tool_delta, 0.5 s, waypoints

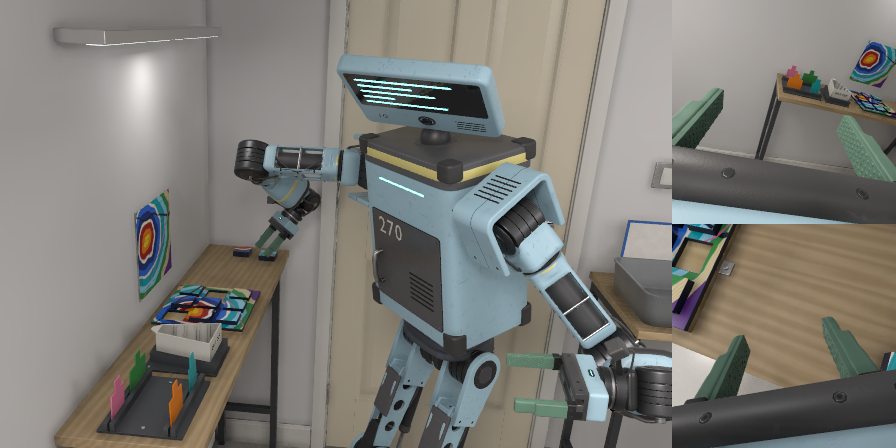R -194 693 1815, -61 74 -28, -43 0 90, 71. L 312 523 838, -98 7 16, 16 -5 99, 110. Base. Camera 782, 2 31 95, 100 -5 0

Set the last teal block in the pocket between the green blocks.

R424614467459502544500 L500500500 B500500500
